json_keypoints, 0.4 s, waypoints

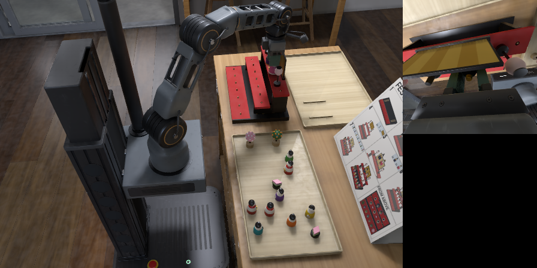R 477 286 186, 0 0 -100, -4 -100 0, 26. Base. Camera 175 -831 962, 0 70 -72, 100 -6 -6
{"arm": {"points": [476.6, 285.6, 306.3, 477.8, 309.2, 186.4, 476.1, 263.0, 186.2]}, "base": [0.0, 0.0, 0.000]}

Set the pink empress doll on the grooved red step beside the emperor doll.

{"arm": {"points": [476.9, 285.8, 298.5, 478.0, 306.4, 178.6, 476.5, 266.1, 178.5]}, "base": [0.1, 0.0, 0.000]}
